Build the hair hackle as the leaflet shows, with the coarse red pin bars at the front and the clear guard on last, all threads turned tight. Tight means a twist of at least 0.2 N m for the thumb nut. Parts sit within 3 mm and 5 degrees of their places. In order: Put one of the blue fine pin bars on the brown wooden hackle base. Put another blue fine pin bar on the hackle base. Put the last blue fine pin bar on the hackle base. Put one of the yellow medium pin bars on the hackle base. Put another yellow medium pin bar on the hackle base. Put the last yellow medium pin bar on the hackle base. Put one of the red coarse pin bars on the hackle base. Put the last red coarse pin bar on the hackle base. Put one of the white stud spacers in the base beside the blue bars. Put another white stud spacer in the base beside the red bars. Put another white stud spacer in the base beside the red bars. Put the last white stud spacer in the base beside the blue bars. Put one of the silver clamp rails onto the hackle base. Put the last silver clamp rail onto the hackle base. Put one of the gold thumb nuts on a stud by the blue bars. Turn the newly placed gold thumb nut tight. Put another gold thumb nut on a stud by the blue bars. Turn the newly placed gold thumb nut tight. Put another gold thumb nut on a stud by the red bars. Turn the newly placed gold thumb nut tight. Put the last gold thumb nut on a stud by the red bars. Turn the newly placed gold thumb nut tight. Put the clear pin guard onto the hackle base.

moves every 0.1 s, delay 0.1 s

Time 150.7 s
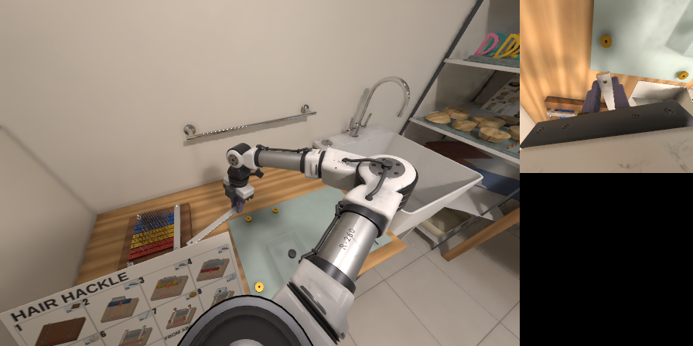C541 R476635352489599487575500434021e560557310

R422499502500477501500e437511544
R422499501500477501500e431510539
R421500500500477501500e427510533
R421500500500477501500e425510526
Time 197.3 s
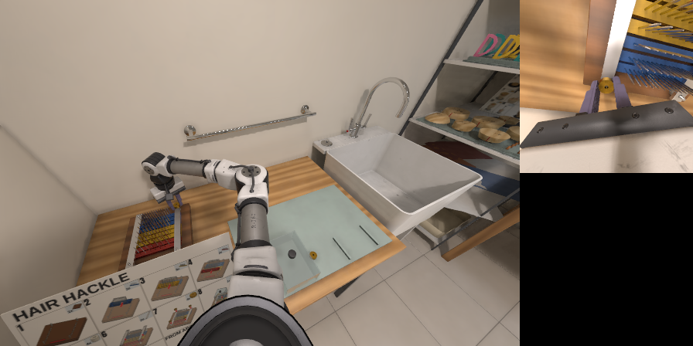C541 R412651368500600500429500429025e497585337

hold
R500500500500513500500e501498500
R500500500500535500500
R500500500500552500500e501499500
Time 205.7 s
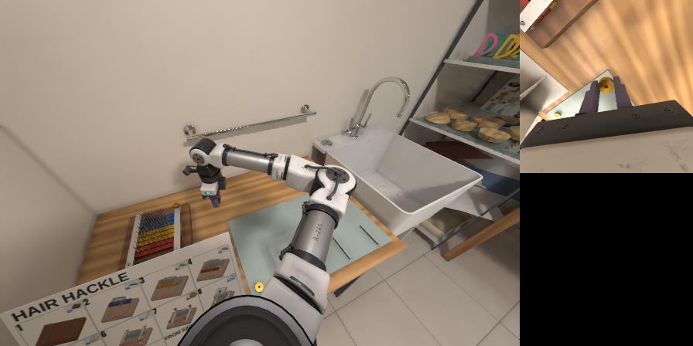C541 R459630357500600500495500600026e544575326

R457500500500468500500
R457500499500468501500
R457500499501468501500e461499513
R456500499501467500500e462499511
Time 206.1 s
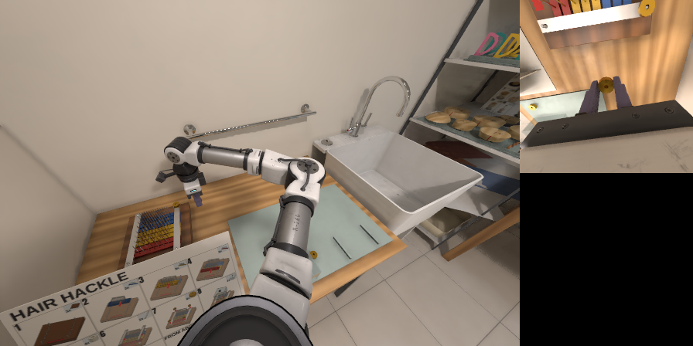C541 R442629356500600499452501588026e528575333

R457500499501467500500e458499510
R457501499500468500500e461501507
R457500500500468501500e459499506
R456499499500468501500e457498504
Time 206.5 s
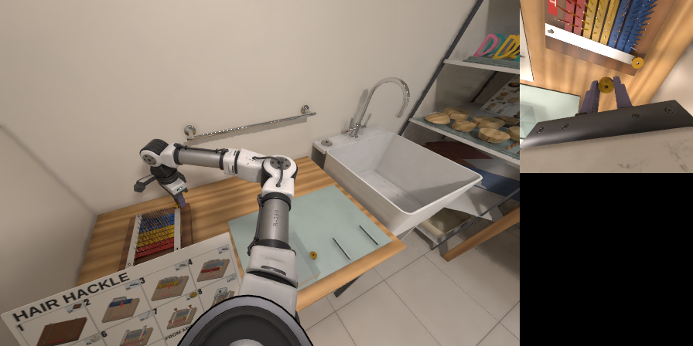C541 R424630356501600500419500558026e512575337

R456498499500468501500
R457502499500467500500
R456500500500467500500
R456502499501467501500
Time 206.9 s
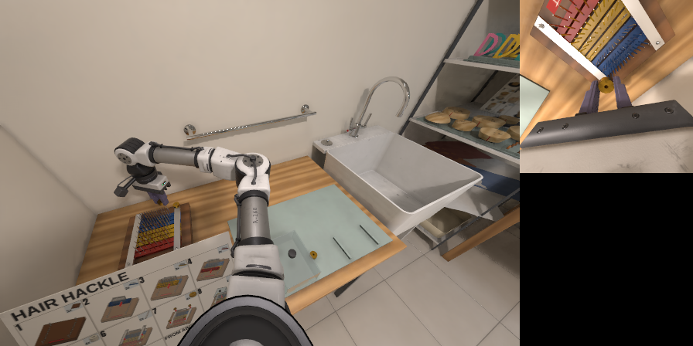C541 R407630356500600499401500517026e495575337

R457503499501468501500e459498493
R458505499501468501500
R459505499501469500500
R463507499500473500500
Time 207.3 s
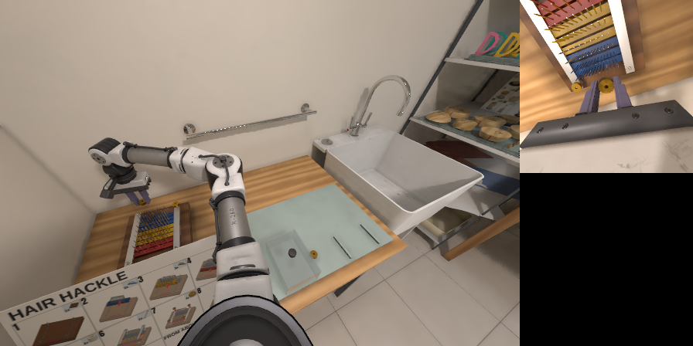C541 R389630355500600500404500472026e477574335

R470510500500478501500
R482512500500486501500
R492512500e493502498
R499508500e498499500
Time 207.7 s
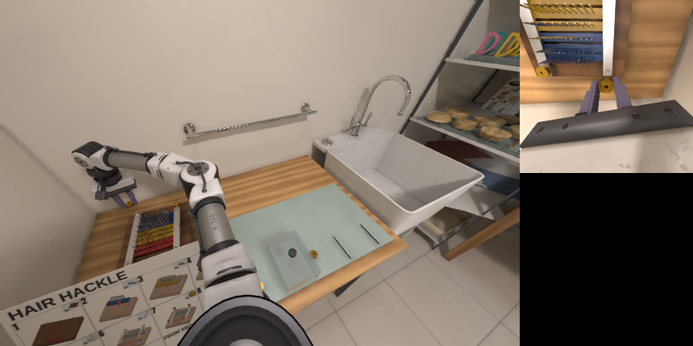C541 R377633355500600499418500443026e464577330

hold
R500502500
hold
hold
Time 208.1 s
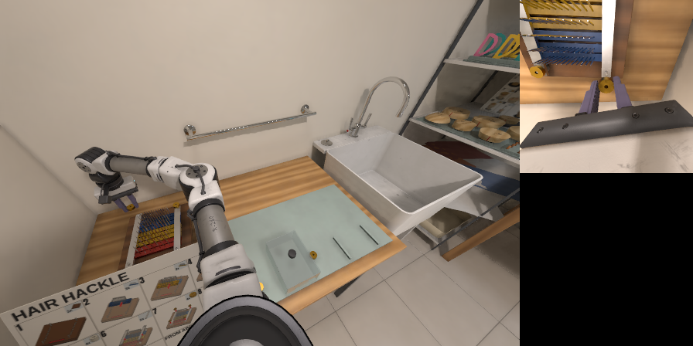C541 R377637355500600500418500443026e464578330

hold
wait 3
Re496461496
R500500499e492441492
R501497502501500500500e491446489
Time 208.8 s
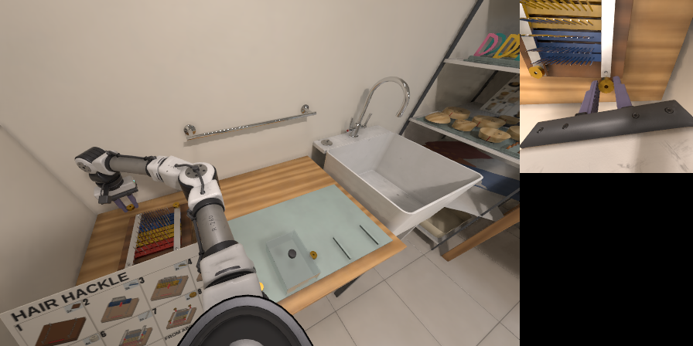C541 R377638354500600499418500442026e463574330

Re492468490
hold
hold
hold
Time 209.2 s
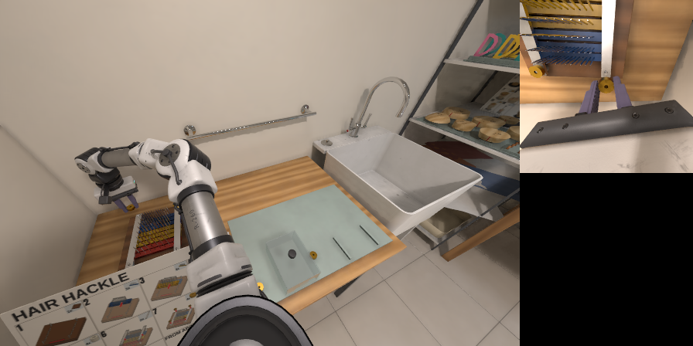C541 R377638355500600500418500442026e460558326

hold
R499505501
R499512501500501500500
R499519501e496509500
R500522501e497509500
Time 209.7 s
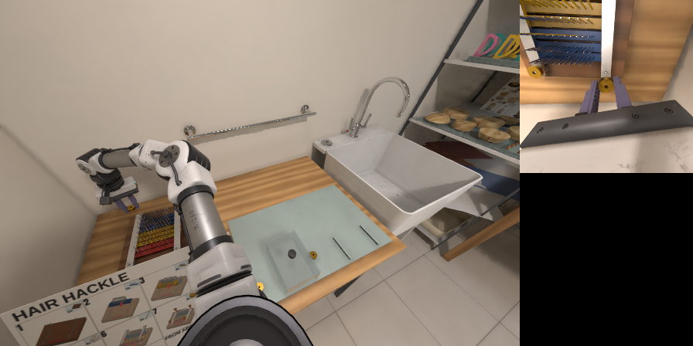C541 R377641356500600500418500443026e459561326

R500518500e497507500
R500512500
R500508500
R501508501
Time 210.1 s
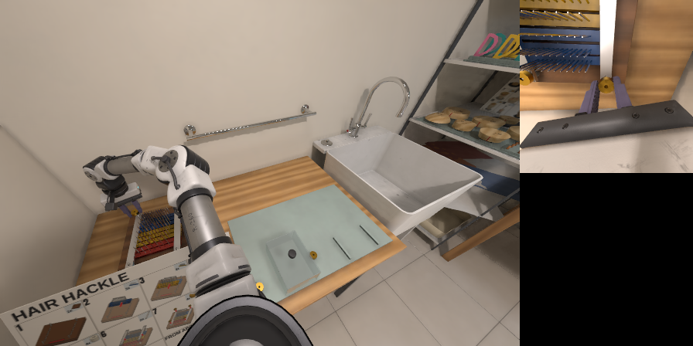C541 R377647356500600500418500443026e458563326

R501508501
R500507500
hold
hold
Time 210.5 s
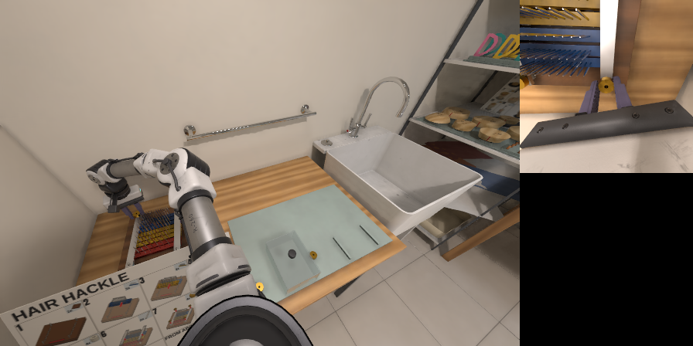C541 R377650356500600500418500443026e458565327

R500501500500523500500
R500501500500546500500e498495498
R500501500500559500500e496490496
R501501500500559500500
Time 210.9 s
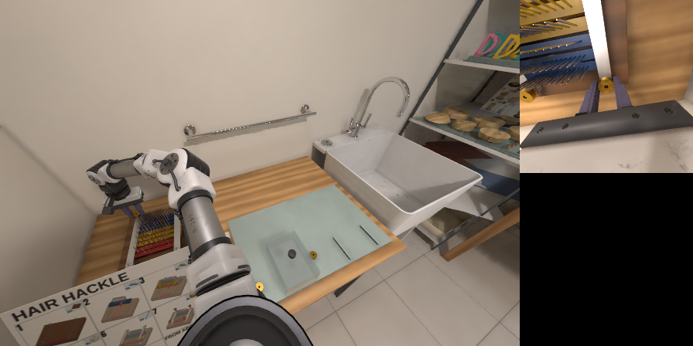C541 R377650356500600500402500479026e457563326

R501501500500559500500
R501501499499559500500
R501501499499560500500e502503502
R501501499500560500500
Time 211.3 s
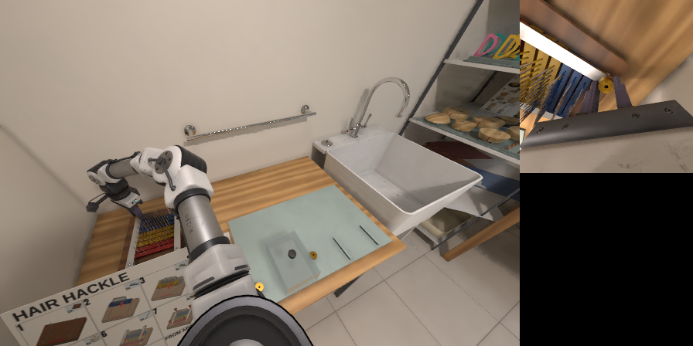C541 R377650356500600500413500549026e457562326

R501501498500560500500
R501501498499560500500
R500501498499559500500
R500501498499559499500
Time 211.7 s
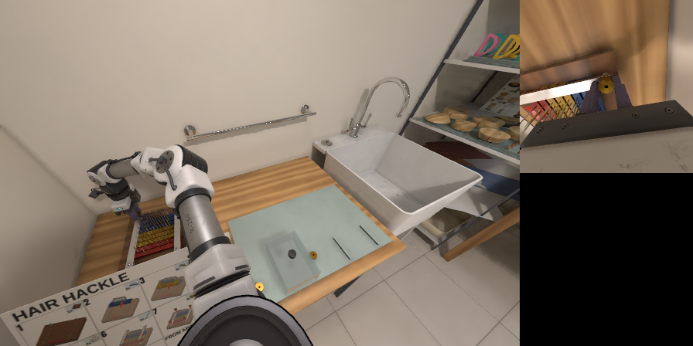C541 R377650356500600501477499597026e458562326

R500501498499560499500e501503500
R500501498499560500500
R500501498499560500500
R499501498499559500500
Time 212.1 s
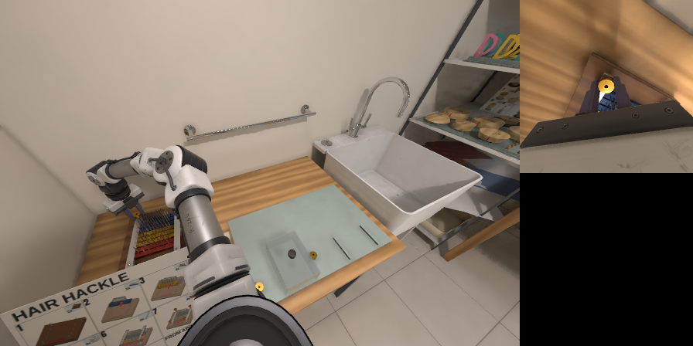C541 R377650356500600501556499583026e457562326

R499500498499559500500
R499500498499560500500
R499500498499560500500e502506502
R498500498499560501500
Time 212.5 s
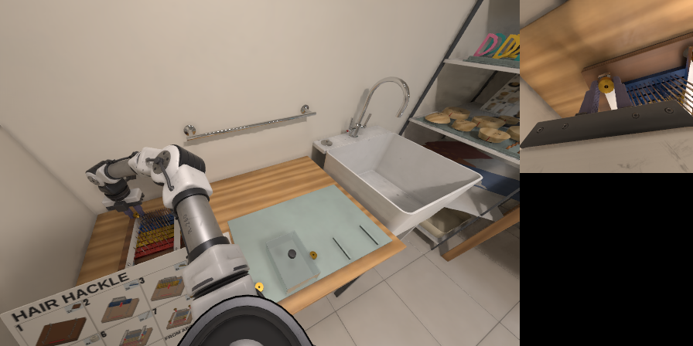C541 R377650355501600501599499515026e456561325

R498500499499559501500
R498500499499559501500
R498500499499560501500
R498500499500560500500
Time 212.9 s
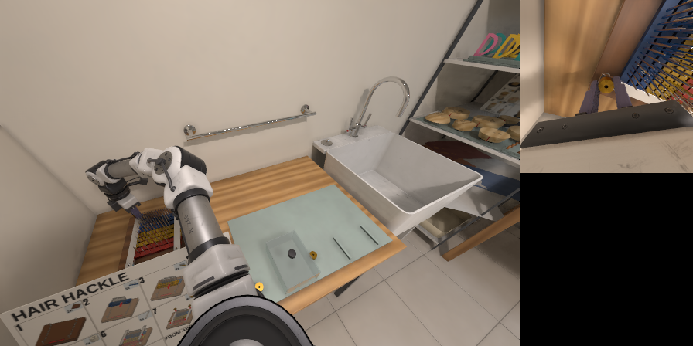C541 R377650356501600500578500438026e457562326

R498500500500560500500
R498500500500556500500e496494496
R498500500500537501500
hold
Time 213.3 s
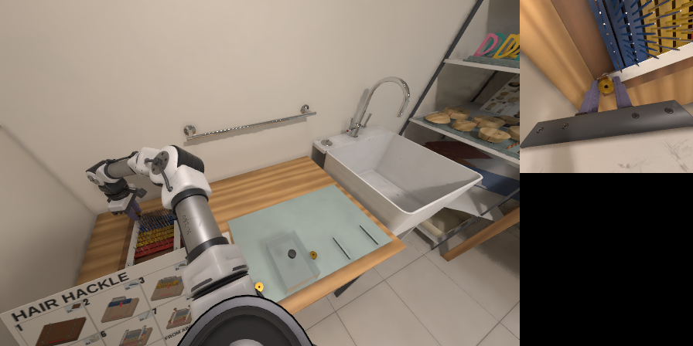C541 R377650356501600500508500400026e456561325

hold
hold
R498500499500500501510
R498500499500500500506
hold
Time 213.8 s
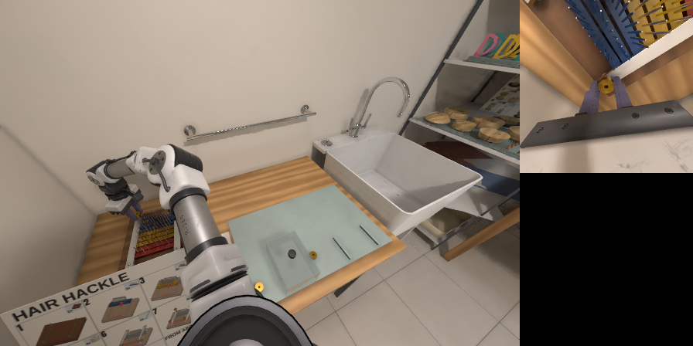C541 R377650356500600500494500400026e455560324

hold
R499500500500499501500
R500500501
R500500500500487500500
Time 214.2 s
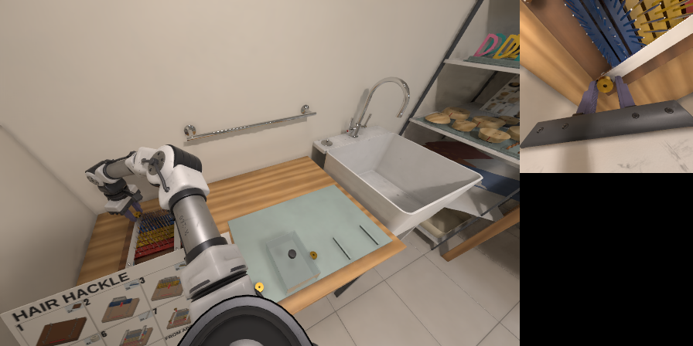C541 R376650355500600500495500400032e455561324

R500500499500464500500e502504502
R500500499500446500500
R501500500500440500500e505505503
R501500500500439500500
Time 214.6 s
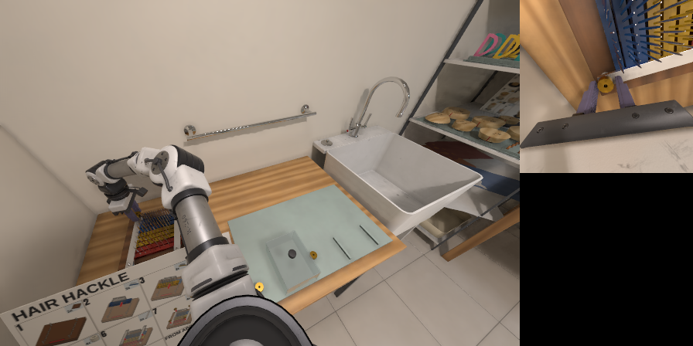C541 R376650355500600500535500406032e456562325

R501500500500439500500e504506503
R501500499500438500500
R500499499500438500500e504507503
R500500500500439500500e504505502
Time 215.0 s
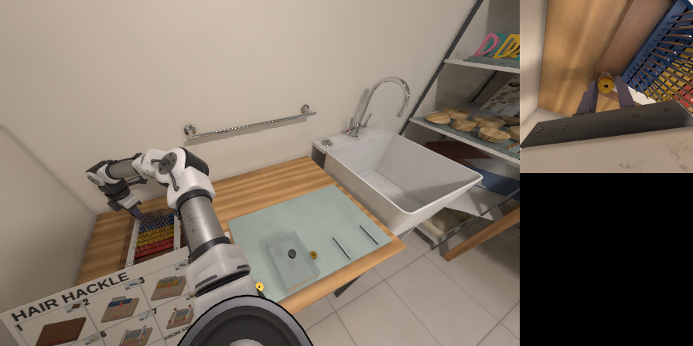C541 R377650355500600500593500464032e458564327

R501500500500439500500
R501500501500439500500e504505502
R500500501500438500500
R500500501500438500500e502505501
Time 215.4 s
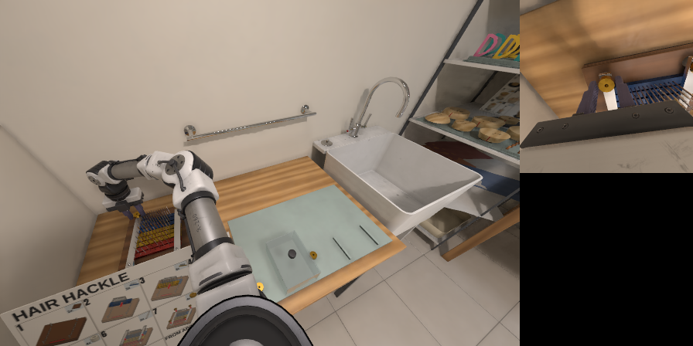C541 R377650355500600500588500547032e460567328

R500501500500438500500
R500500501500439501500e503506502
R500500500500439500500
R501500501501439500500e503503501
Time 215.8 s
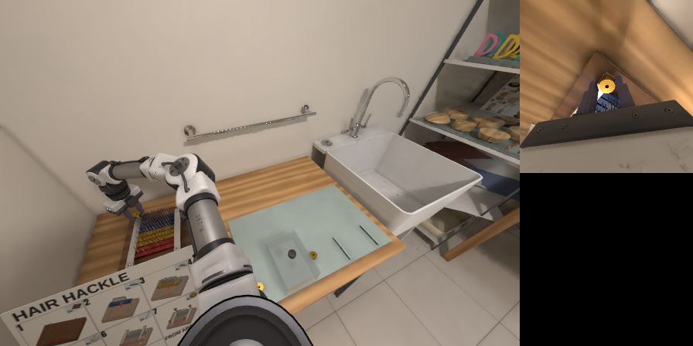C541 R377650355500600500523500597032e460570328

R500500500500438500500
R500499501500438500500e501502500
R499500500500439500500
R500500500501439501500
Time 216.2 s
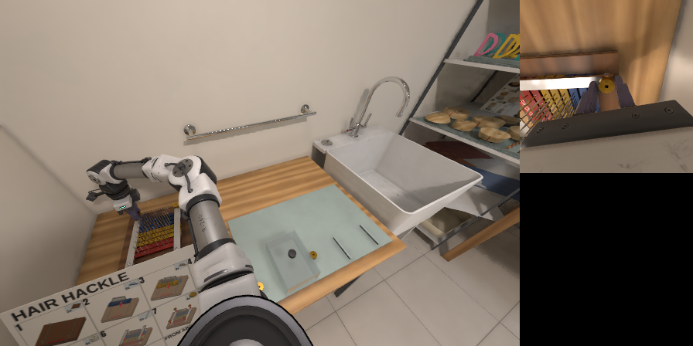C541 R377650356500600500442500581032e461572329

R500501499500439500500e501506501
R500500500500438500500
R499499500500438500500e500500499
R500500500500451501500
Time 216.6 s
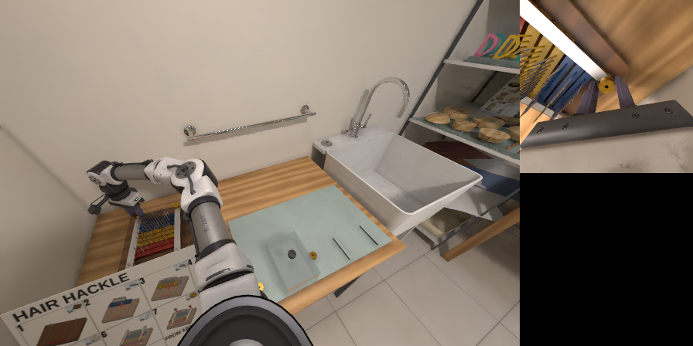C541 R377650355500600500401500510032e461575329

R500500500500474500500
hold
R500500500
hold
